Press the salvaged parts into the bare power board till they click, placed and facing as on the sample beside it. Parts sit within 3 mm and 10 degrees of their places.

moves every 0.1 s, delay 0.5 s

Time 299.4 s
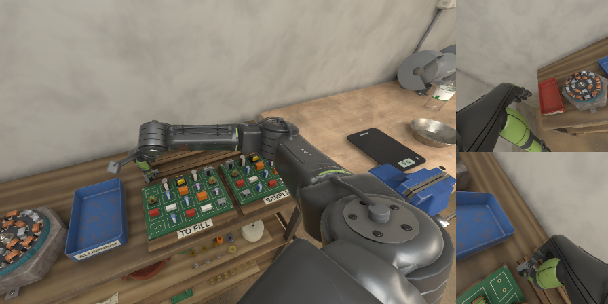C545 R438627354502600503422500563000t516539624i515560626m507545562r490543556l478541550e533583343 L362558248500600501567500425096t515512623i521394624m504394625r487393622l472396602e402519157 E458543

hold
hold
R501496500
R501493500
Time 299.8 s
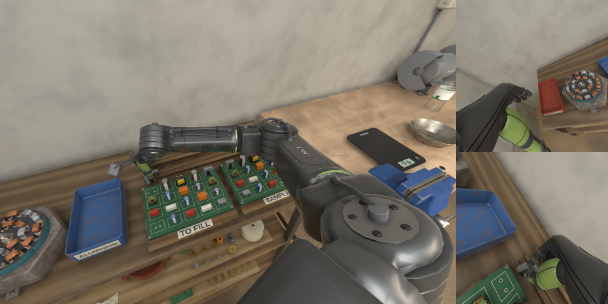C545 R438629354502600503422500563000t515539624i516559626m507545562r490543556l478541550e533583343 L362557248500600501567500425096t515512623i521394624m504394625r487393622l472396602e402519157 E458543

R501493499500502500500
R501496499500506501500
R501498499501511501500
R501499498501515501500
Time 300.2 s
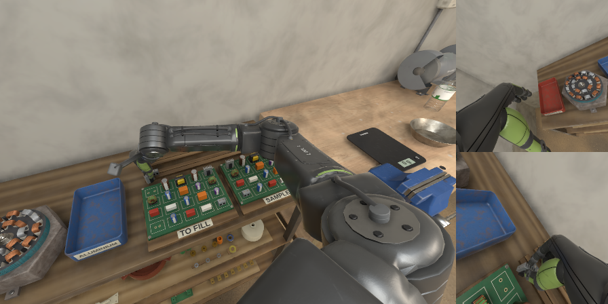C545 R438629354502600503422500563000t515539624i516559626m507545562r490543556l478541550e533583343 L362557248500600501567500425096t515512623i521394624m504394625r487393622l472396602e402519157 E458543

R500499498501517501500t500515494i502486495
R500499498501518501500
R501499498501518500500
R501499498501517500500
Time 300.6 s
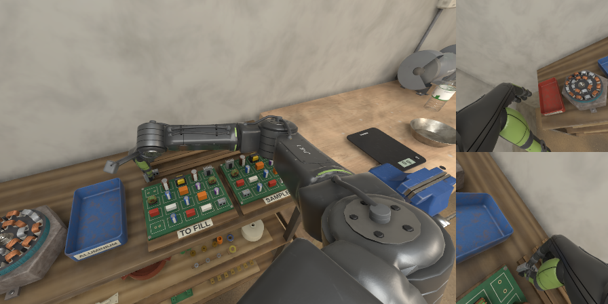C545 R438627354502600504426499568000t515539624i516559626m507545562r490543556l478541550e532582343 L362557248500600501567500425096t515512623i521394624m504394625r487393622l472396602e402519157 E458543

R501499499501512500500
R501499499501508500500
R502500500
R501502500
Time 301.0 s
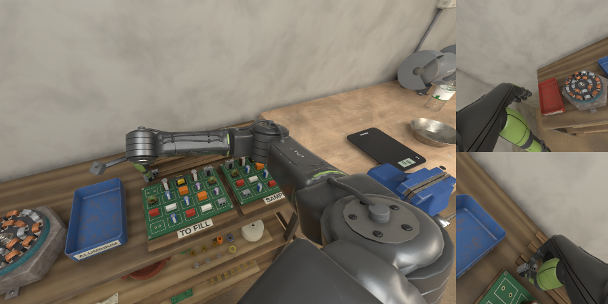C545 R438627353502600504446497584000t513539624i516559626m507545562r490543556l478541550e528584342 L362557248500600501567500425096t515512623i521394624m504394625r487393622l472396602e402519157 E458543

R502504500
R501503499t503515494e500499500
R501501500e500497501
hold
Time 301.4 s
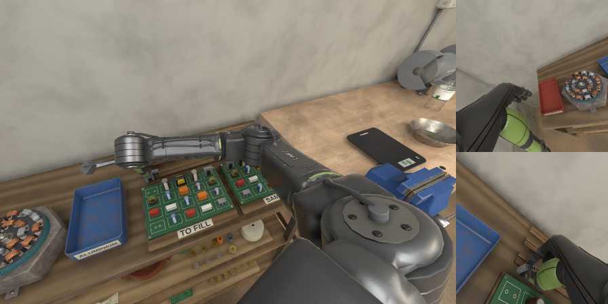C545 R438627353503600505461496592000t513539624i516559626m507545562r490543556l478541550e523585340 L362557248500600501567500425096t515512623i521394624m504394625r487393622l472396602e402519157 E458543

hold
hold
R502490498500501501500
R503482496500502501500
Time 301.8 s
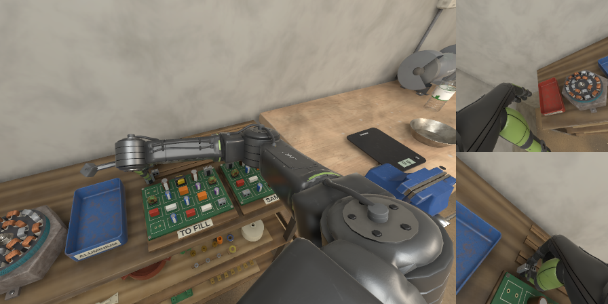C545 R438629353503600506461496592000t513539623i516559626m507545562r490543556l478541550e523586340 L362557248500600501567500425096t515512623i521394624m504394625r487393622l472396602e402519157 E458543

R506485487501506501500
R510493478501510501500t504515494
R510503477501511502500
R508509483501509501500
R505507491
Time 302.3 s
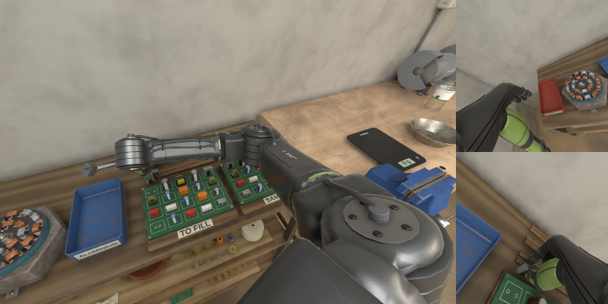C545 R438627353502600505461496592000t513539623i516559626m507545562r490543556l478541550e523585340 L362557248500600501567500425096t515512623i521394624m504394625r487393622l472396602e402519157 E458543

R502502497500501500500
hold
hold
R501500500500498500500
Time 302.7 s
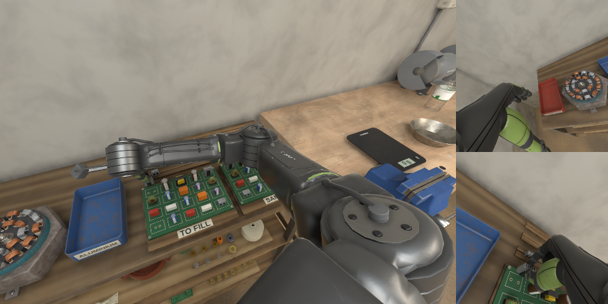C545 R441624345501600507473494596000t513539623i516559626m507545562r490543556l478541550e521586340 L362557248500600501567500425096t515512623i521394624m504394625r487393622l472396602e402519157 E458543

R500501500500497499500
R501502500
R501502500500499500500
R501503500
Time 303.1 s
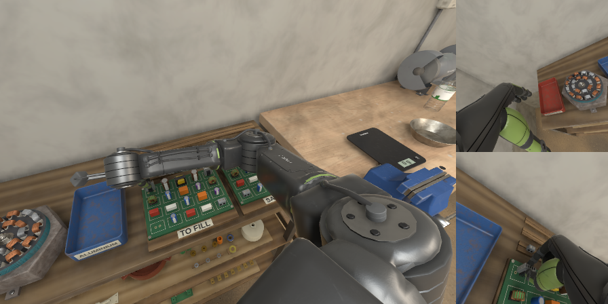C545 R442626343501600507476493597000t513539623i516559626m507545562r490543556l478541550e520588339 L362557248500600501567500425096t515512623i521394624m504394625r487393622l472396602e402519157 E458543

R501503500
R501502500
hold
hold
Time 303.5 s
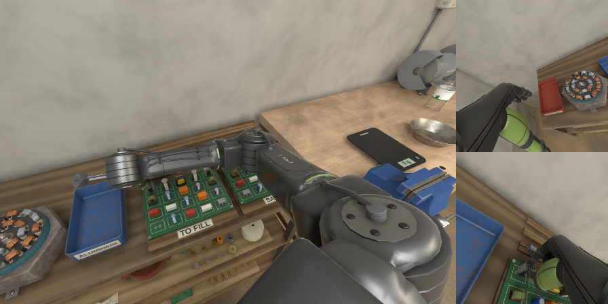C545 R441627343502600507474494596000t513539623i516559626m507545562r490543556l478541550e520588339 L362557248500600501567500425096t515512623i521394624m504394625r487393622l472396602e402519157 E458543

R502500499t504519493i502482494m500500501l500500501
R502501499500500501500t506530486i505472487r500500501
R502504500t507535481i507466482
R502506500t507535481i507465481
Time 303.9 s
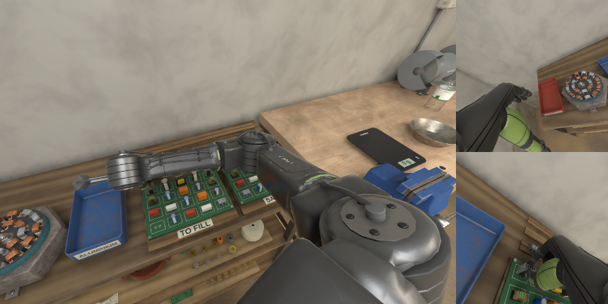C545 R441629343502600507473494596000t513539623i516559626m507545562r490543556l478541550e521589338 L362557248500600501567500425096t515512623i521394624m504394625r487393622l472396602e402519157 E458543

R502509500r500501499
R502512500
R502514500e501502499
R502516501t506532483i507463479
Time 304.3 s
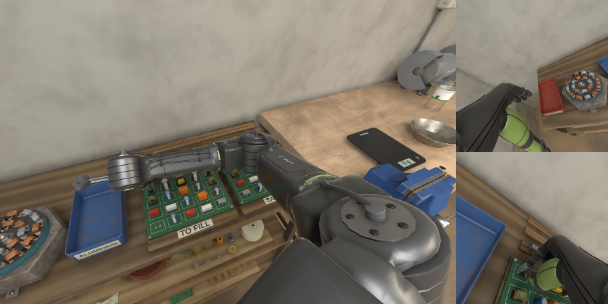C545 R441629343501600507473493596000t514540623i516559626m507545563r490543556l478541551e521589339 L362557248500600501567500425096t515512623i521394624m504394625r487393622l472396602e402519157 E458543

R502519501
R502521501
hold
R502520502
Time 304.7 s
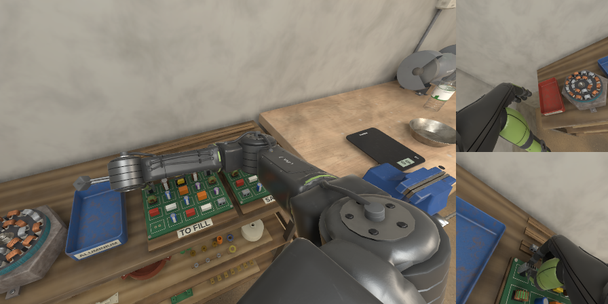C544 R441629344500600508474492596000t513541623i516559626m507545563r490543556l478541551e521590339 L362557248500600501567501425096t515512623i521394624m504394625r487393622l472396602e402519158 E458543

R502512502
R502503502
R502499501
R502497501
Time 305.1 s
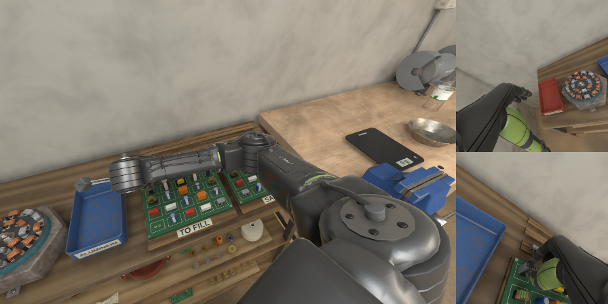C544 R440630344499600509474492596000t512541623i516559626m507545563r490543556l478541551e520590340 L362557248500600501567501425096t515512623i521394624m504394625r487393622l472396602e401519159 E458543

R502497500
R502497500
hold
hold
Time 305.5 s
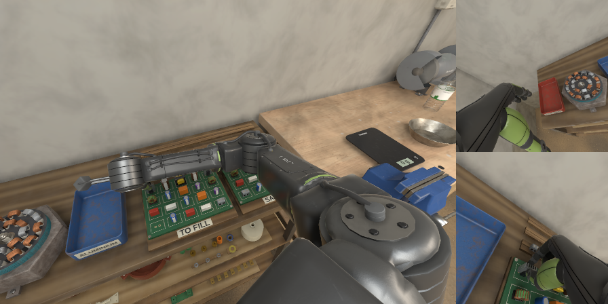C544 R441629344500600507474493596000t513541623i516559626m507545563r490543556l478541551e520589339 L362558248500600501567501425096t515512623i521394624m504394625r487393622l472396602e402519158 E458543

R501498501499499501500t505526488i505472487
R501500502t501509497i501490497
R501500502499500501500t500499500i500501500
Rt500497500i500503500
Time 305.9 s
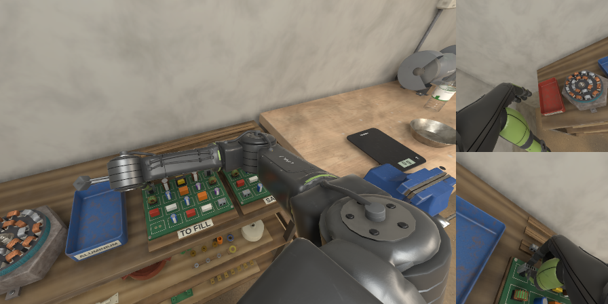C545 R442629343501600507473493596000t513540623i516558626m507545563r490543556l478541551e521589339 L362558248500600501567500425096t515512623i521394624m504394625r487393622l472396602e402519157 E458543

Rt500496500i500505500
R502500500t501485500i499515499m500500502r500498503l500500501
R502496500t502483500i499511500m500499507r500499503l501498505
R502490500t502486500m500499505r500498506l501499504
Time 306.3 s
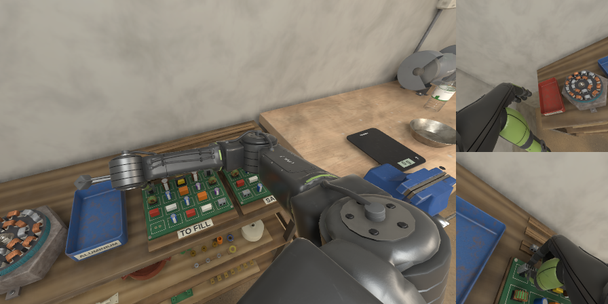C545 R441629343500600506473494596000t513538624i516558626m507545563r490543556l478541551e522589339 L362558248500600501567500425096t515512623i521394624m504394625r487393622l472396602e402519157 E458543

R501483504500499500500t501496500i500501500m499500506r500499503
R500480511499498500500t500501500m499500505l501498503
R498486523498496500500m500500502r500498503l501498503
R498498532497493499500t500502500m500500502e508490506
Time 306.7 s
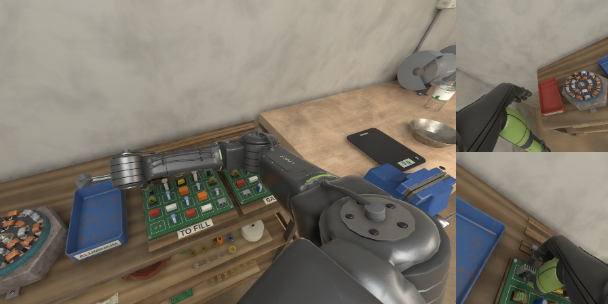C545 R441629344500600506473494596012t513529624i515568626m507545564r490542557l478541552e522589339 L362558248500600501567500425096t515512623i521394624m504394625r487393622l472396602e402519157 E458543

R497512536497492500500m500500502r500499503e509495504
R498523535497493500500l500501501
R499523526498495500500r500501502
R500516515499497500500l500501501
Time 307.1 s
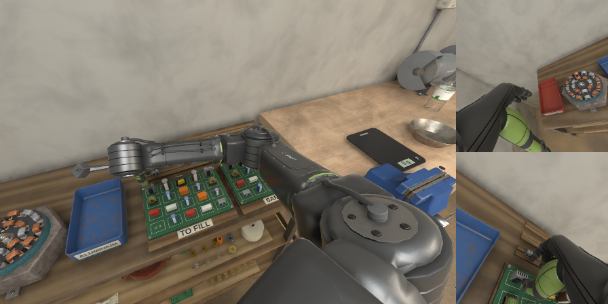C545 R441623347500600505471495596022t515521624i515572626m506544572r490541561l479539557e522586340 L362558248500600501567500425096t515512623i521394624m504394625r487393622l472396602e402519157 E458543

R500507506
R500502501500499501500
R501500500
hold
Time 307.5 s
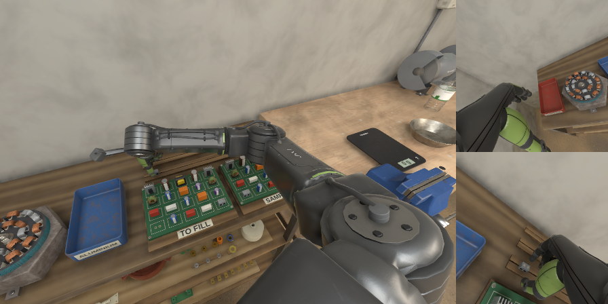C545 R439629361501600500461500592020t515522624i515572626m506543574r490540565l479539559e525584341 L362558248500600501567500425096t515512623i521394624m504394625r487393622l472396602e402519157 E458543

hold
hold
R501502499t500504500i500494500
R501505499
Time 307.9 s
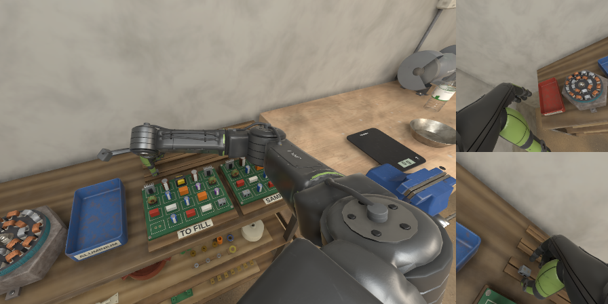C545 R438632364500600499459501591020t515522624i515572626m506543574r490540566l479539560e526586341 L362558248500600501567500425096t515512623i521394624m504394625r487393622l472396602e402520157 E458543

R501507499t500504500i500494500
R502506500t500503500i500494500
R502504500t500503500i500494500
Rt500503500i500494500
R501500500t500504500i500494500
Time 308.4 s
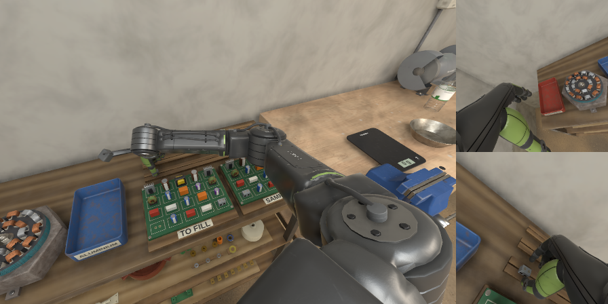C545 R439633364500600499459501591017t515524624i515569626m506543574r490540566l479539560e526586341 L362558248500600501567500425096t515512623i521394624m504394625r487393622l472396602e402519157 E458543

Rt500504500i501494500
Rt500504500i501493499
Rt500504500i500499499
R501495499t500502499i501495498
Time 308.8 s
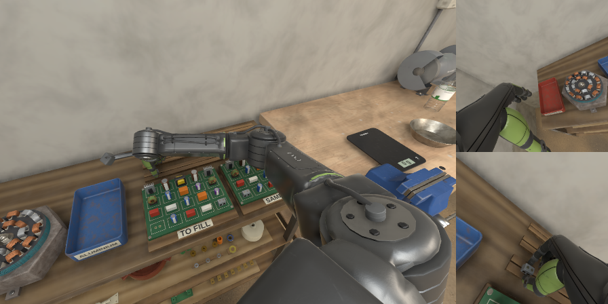C545 R439635364500600499459501591010t515528624i515562626m506543574r490540566l479539560e526587340 L362558248500600501567500425096t515512623i521394624m504394625r487393622l472396602e402519157 E458543

R502490498t501507498i502490497m500500499r500500498l500500499
R502480496t501512496i503484495m500500497r500500497l500500497
R504473491t501514496i502484495l501500497
R507470482t501515495m500500497r500500497
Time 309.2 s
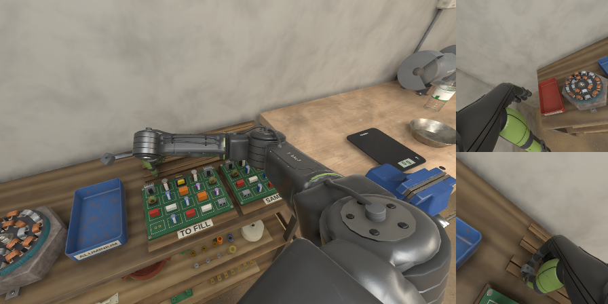C545 R439636364500600499459501591004t515531624i516558626m506544574r490540566l479539560e526587340 L362558248500600501567500425096t515512623i521394624m504394625r487393622l472396602e402519157 E458543

R509472473m500500497r500500497l501501498e503489505
R511478465t502515495m500500497l500500498
R514487460i503485494m500500497r500500497l500500498
R515494457m500500497l500500498
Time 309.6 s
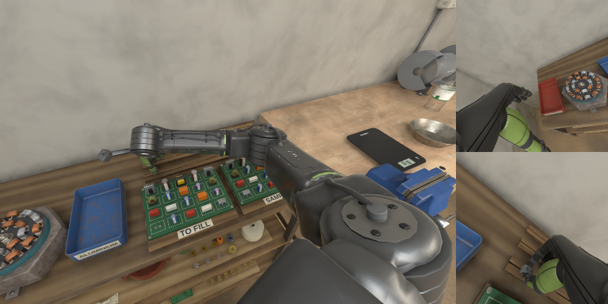C545 R439630363500600500459500591003t515532624i517556626m506544572r490540564l479539558e526586341 L362558248500600501567500425096t515512623i521394624m504394625r487393622l472396602e402519157 E458543

R514498456t503513496m500500497r500501497l500501498
R514502455
R514505456m500500497l500501498e493508495
R514510458r499501498e492510494
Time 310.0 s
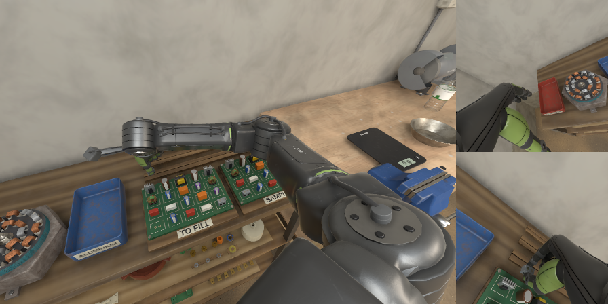C545 R443619350500600500459500591002t515533624i516556626m506544569r491540561l479540555e528582343 L362557248500600501567500425096t515512623i521394624m504394625r487393622l472396602e402519157 E458543

R513516461e492514492
R511520469t502514496m500501499r499501499l500501499
R508519478
R505514487
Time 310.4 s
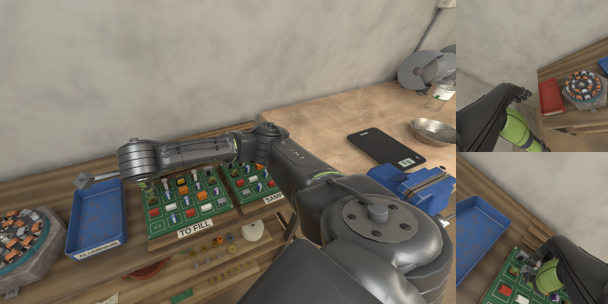C545 R449619332500600500459500591002t515532624i517556626m506544565r491541558l479541553e528585342 L362557248500600501567500425096t515512623i521394624m504394625r487393622l472396602e402519157 E458543

R503508494
R502504498
hold
hold
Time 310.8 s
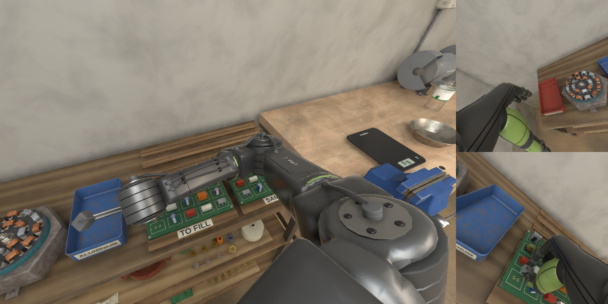C545 R454627317501600500459500591003t515532624i517556626m506544563r490542556l478542551e525591339 L362557248500600501567500425096t515512623i521394624m504394625r487393622l472396602e402519157 E458543

hold
R500500501502506500500
R500501502504510501500
R501502501503507501500
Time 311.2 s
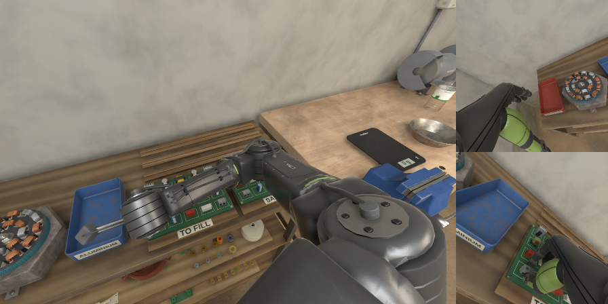C545 R455630314501600500459501591003t515532624i517556626m506545563r490542556l478542551e525594337 L362557248500600501567500425096t515512623i521394624m504394625r487393622l472396602e402519157 E458543

R501502501
R502503500
R502504500t503514496r500501500
hold
hold
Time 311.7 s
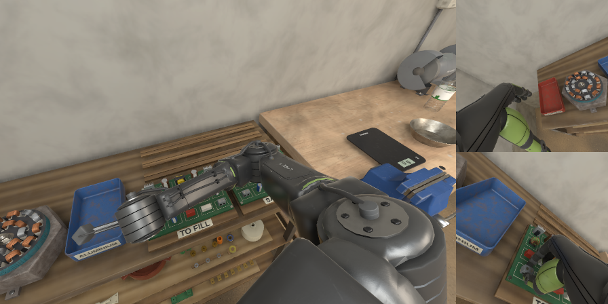C545 R454631315500600502466498594003t515532624i517556626m506545563r490542556l478542551e523595336 L362557248500600501567500425096t515512623i521394624m504394625r487393622l472396602e402519157 E458543

hold
R501500500t504524491i503477489m500500501
R501502500t505535484i506467481
R502504500t506535483
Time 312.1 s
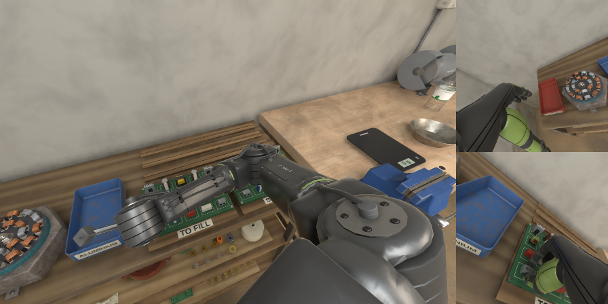C545 R454632315500600503468497595003t515532624i517556626m506545563r490542556l478542551e523596336 L362557248500600501567500425096t515512623i521394624m504394625r487393622l472396602e402519157 E458543

R502505500t506535483i506466481m500500499
R502508500501500500500
R502510500
R502513501t504534484i507465479
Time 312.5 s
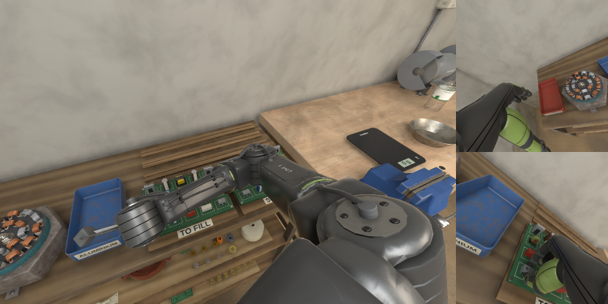C545 R454633315500600503468497595003t516532624i517555626m506545563r490543556l478542551e523596336 L362557248500600501567500425096t515512623i521394624m504394625r487393622l472396602e402519157 E458543

R502515501
hold
R502513501
R502507501e500499501
